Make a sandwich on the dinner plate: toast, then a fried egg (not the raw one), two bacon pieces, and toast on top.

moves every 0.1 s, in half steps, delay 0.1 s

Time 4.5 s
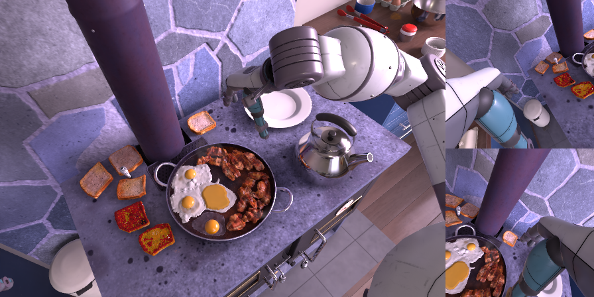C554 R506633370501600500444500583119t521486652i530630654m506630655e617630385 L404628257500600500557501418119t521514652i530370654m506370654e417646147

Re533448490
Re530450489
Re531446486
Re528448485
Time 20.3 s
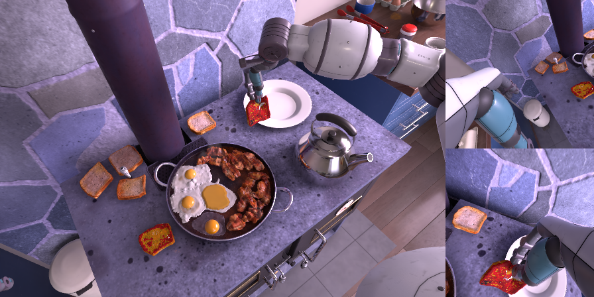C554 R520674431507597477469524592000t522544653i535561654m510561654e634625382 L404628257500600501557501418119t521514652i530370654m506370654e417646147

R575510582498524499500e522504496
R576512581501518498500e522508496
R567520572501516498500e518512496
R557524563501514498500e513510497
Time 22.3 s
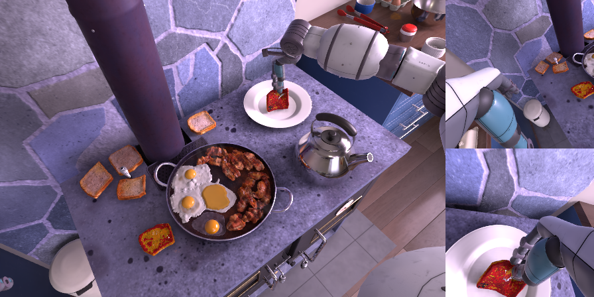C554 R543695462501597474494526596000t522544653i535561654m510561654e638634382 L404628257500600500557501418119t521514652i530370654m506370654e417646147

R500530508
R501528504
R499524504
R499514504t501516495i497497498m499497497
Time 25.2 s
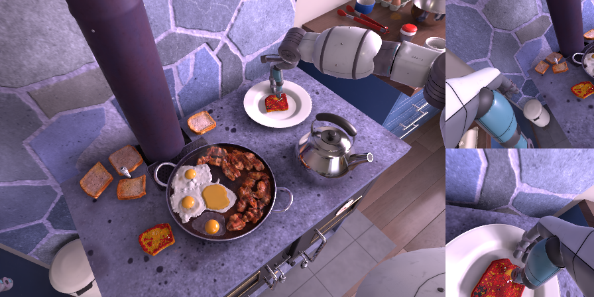C554 R543703466501597475494525597020t521538654i533578655m509578654e633625382 L404628257500600500557501418119t521514652i530370654m506370654e417646147

R500504500m500502501e483452495
Re481454495
Re478458496
Rm500502502e477456494
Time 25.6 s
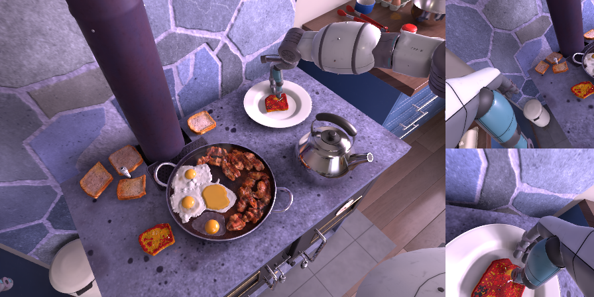C554 R543703466501597475494525597020t521538654i533578655m509577654e630615381 L404628257500600500557501418119t521514652i530370654m506370654e417645147

Re473454493
hold
Rm500503501
hold
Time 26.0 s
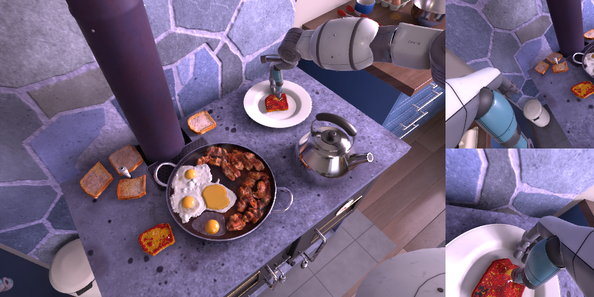C554 R543703466501597475494525597020t521538654i533578655m509578655e626607380 L404628257500600500557501418119t521514652i530370654m506370654e417646147

hold
hold
R500482506
R499460510t500499500m500504500e510508501
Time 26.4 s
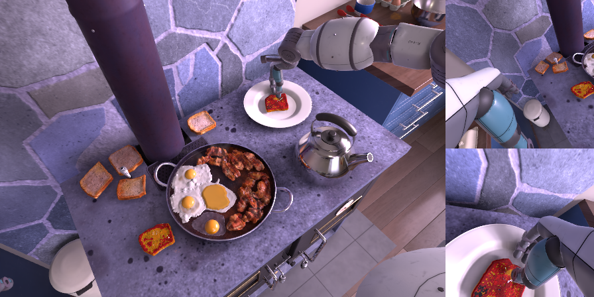C554 R543702466501597475494525597020t521538654i533578655m509578655e626607380 L404628257500600500557501418119t521514652i530370654m506370654e417646147

R487436503500492500500t500496500i500504500m500505500e522522502
R475426485502484501500t500492500i500507500m500506499e527522501
R460424462504474501500t500490500i500510500m500508500e522498496
R450436441506468502500t500489500i500511500m500509500
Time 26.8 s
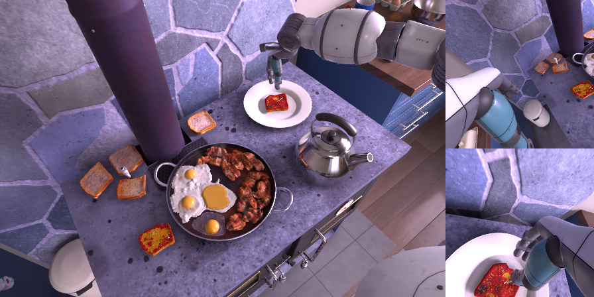C554 R539689465503597476487524596031t521533654i533583655m509585655e629610380 L404628257500600500557501418119t521514652i530370654m506370654e417646147

R442452432506468502500t500488500i500512500m500511500
R442474432504468501500t500488500i500512500m500511500
R441484434503468503500t500488500i500511500m500511500e501490496
R442490432503466505500t500488500i500511500m500511500e501490496
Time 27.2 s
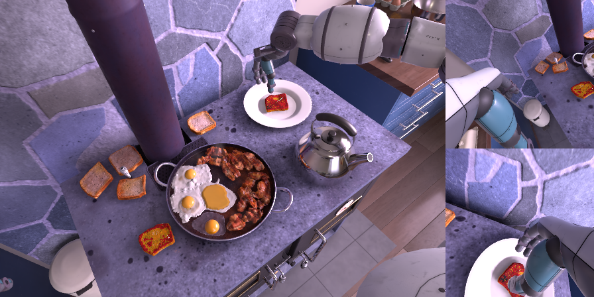C554 R527680451508598482463520591059t521519654i533598655m509598655e632607379 L404628257500600500557501418119t521514652i530370654m506370654e417646147

R439494427503464505500t500489500i500511500m500511500e496494499
R436498423505464503500t500489500i500511500m500511500e491498502
R433500420505466503500t500489500i500511500m500511500e487500503
R431500419503466505500t500491500i500509500m500509500e482500504
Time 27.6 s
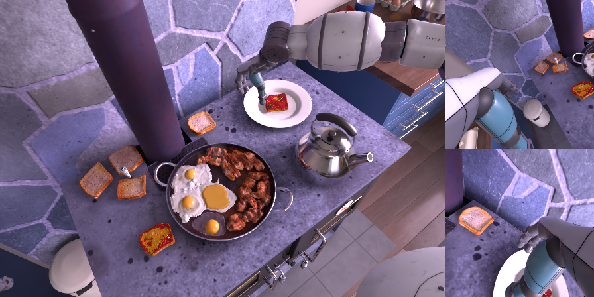C554 R514679435509599488440515578086t521505654i534612655m509611655e631605379 L404628257500600500557501418119t521514652i530370654m506370654e417645147

R433502420503464505500m500506499e481498503
R435500420503464505500e478502504
R435502420502466507500e474504505
R432502422500466506500e469506506
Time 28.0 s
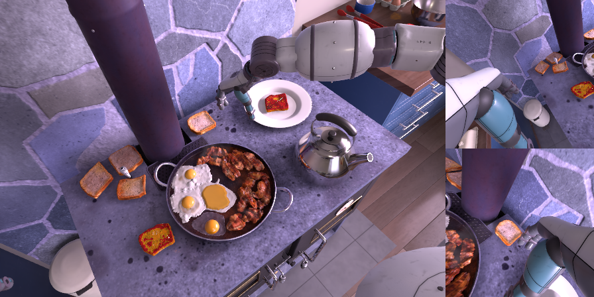C554 R499679417509599494421511560101t521498654i534619655m509619654e627605379 L404628257500600500557500418119t521514652i530370654m506370654e417646147

R432500422500464506500e469508506
R434500424502464507500e467508506
R437502425502464509500e463510507
R442504430500466506500e465514507
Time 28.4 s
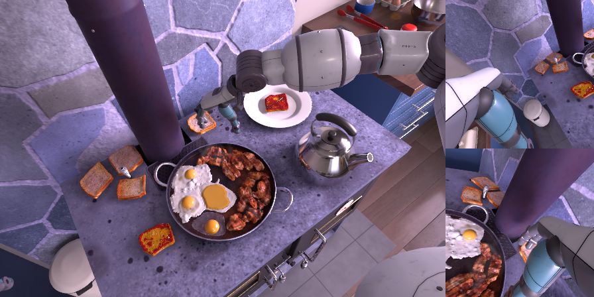C554 R484679401506600498407506537101t521498654i534619655m509619654e619606380 L404628257500600500557500418119t521514652i530370654m506370654e417645147

R442506432500468506500e459518507
R442512432500470506500e455518506
R444512433500472506500e459518506
R450516439498474506500e459522506
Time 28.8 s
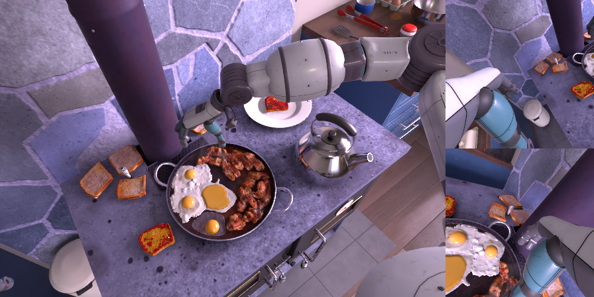C554 R471680386502600500401502513101t521498654i534619655m509619654e610608382 L404628257500600500557500418119t521514652i530370654m506370654e417646147

R462514457498480506500e468518504
R474512472499488504500
R489506487
R497502495
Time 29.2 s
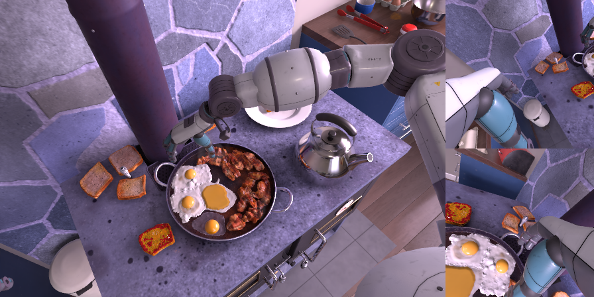C554 R463683377499600500400499500101t521498654i534619655m509619654e603612382 L404628257500600500557500418119t521514652i530370654m506370654e417646147

hold
hold
R500504500m500499500
R505522495500502500500t501501500m500498500
R509542490500504500500t501508501i500497500m500494500
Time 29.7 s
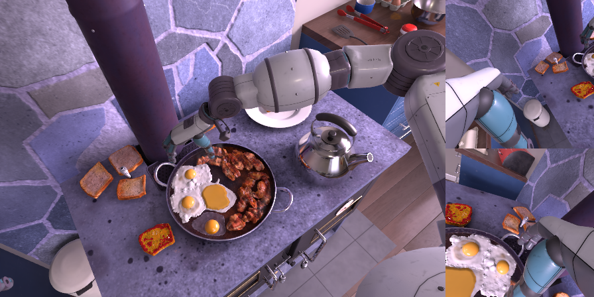C554 R463684377499600500400499501101t521498654i534619655m509619654e603612383 L404628257500600500557501418119t521514652i530370654m506370654e417646147

R510556486500506500500t500498500i500501500m500499501
R509558488499508502500t500506500i500497500m500497500
R506552491t500496499i500501500m500503500
R503546495
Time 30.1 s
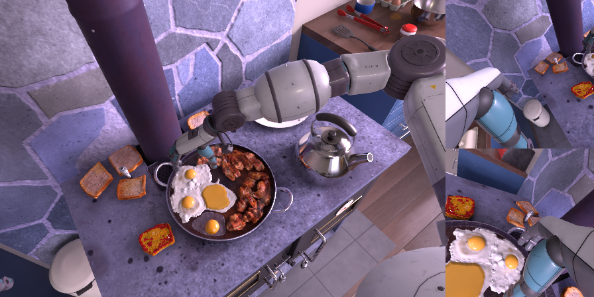C554 R465694374498600500400498505097t521500654i534618655m509616655e604616383 L404628257500600500557501418119t521514652i530370654m506370654e417646147

R502540499
R500534500
R500524500
R500514500
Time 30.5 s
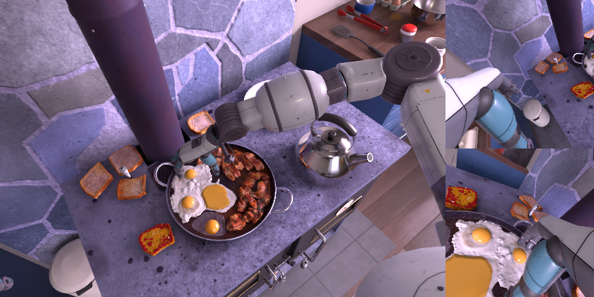C554 R466703373498600500400498505100t521498653i534618655m509618654e603621384 L404628257500600500557501418119t521514652i530370654m506370654e417646147

R500510500
Ri500500499
hold
R502508501t500501500m500498501
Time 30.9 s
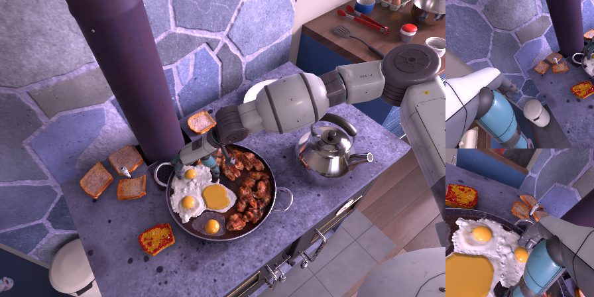C554 R466705373497600500400497505100t521498653i534618655m509618654e603622384 L404628257500600500557501418119t521514652i530370654m506370654e417646147

R502508501t500505500i500496500m500495500
Ri500493500m500495500
Rt500505500i500493501m500495500
Rt500506500i500493500m500494500
Ri500493500
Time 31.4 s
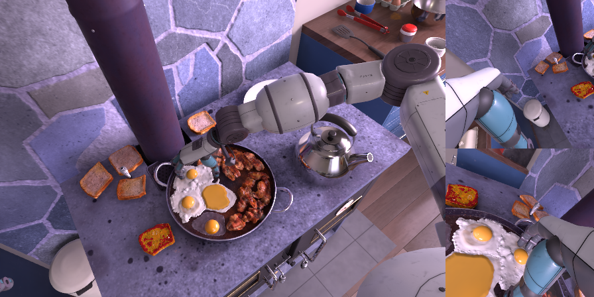C554 R466705373497600500400497505093t521500653i534613654m509614654e603622384 L404628257500600500557501418119t521514652i530370654m506370654e417646147

Rt500506500m500495500
Rt500506500i500493500m500495500
R499510502i500493501m500495501
Rt500506501m500495501
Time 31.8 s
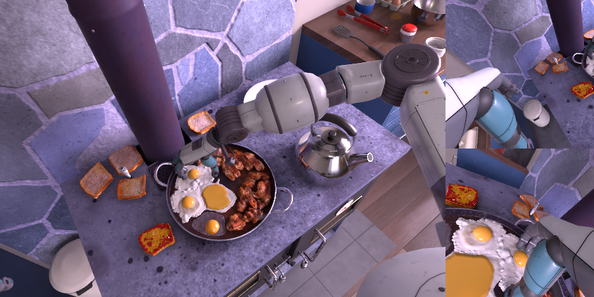C554 R466705373497600500400497505082t521505653i534606654m509608654e603622384 L404628257500600500557501418119t521514652i530370654m506370654e417646147

Rt500506500i500494500m500495500
Rt500506500m500495500
Rt500505500i500495500m500495500
Rt500506500i500495500m500496501
Rt500506500i500495500m500496500
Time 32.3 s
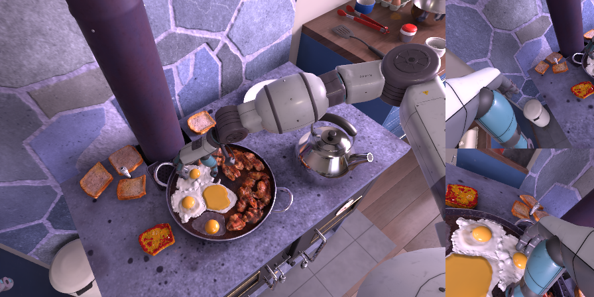C554 R466704373497600500400497505073t521508653i534600654m509601654e603622384 L404628257500600500557501418119t521514652i530370654m506370654e417646147

R502510501i500495500m500496500
Rt500506500i500495500m500495500
Rt500507500i499495500
Ri499495500m500496500
Rt500507500i499495500m500496500
Ri500495500m500496500
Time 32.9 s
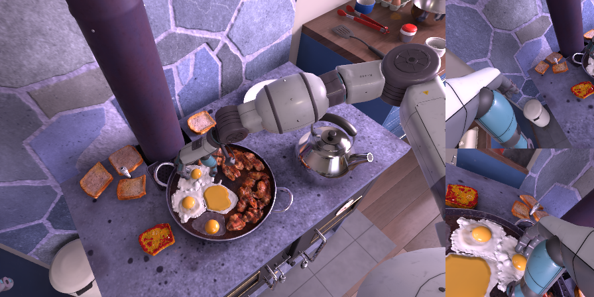C554 R466704373497600500400497505062t521513653i534594655m509596654e603622384 L404628257500600500557501418119t521514652i530370654m506370654e417646147

Rt501506501i500495500m500496501
Rt501506501i500495500m500496501
Rt501506500i500494500m500496500
Ri500494500m500495500
Rt500506500i500494500m500495500
Rt500502500i500493500m500495500
Rt500501500i500493499m500495500
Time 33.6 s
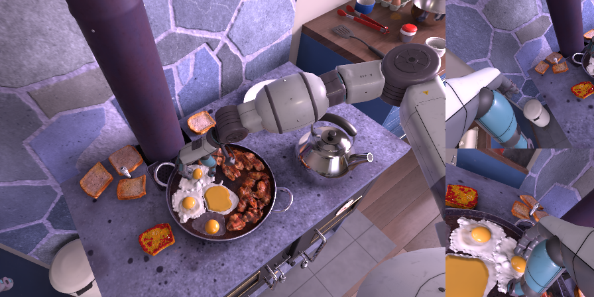C554 R466704373497600500400497505052t521517653i534588655m509589654e603622384 L404628257500600500557501418119t521514652i530370654m506370654e417646147

Ri499492499m500495500
Ri499492499m500495500
Rm500495500
R502510501i500494500m500495500
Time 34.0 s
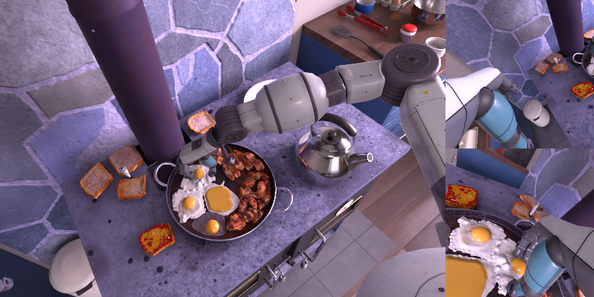C554 R465704373497600500400497505048t521515653i534581655m509585654e603622384 L404628257500600500557501418119t521514652i530370654m506370654e417646147

Ri500495500m500495500
Ri500495500m500496500
Ri500494500m500496501
Ri500494500m500496501
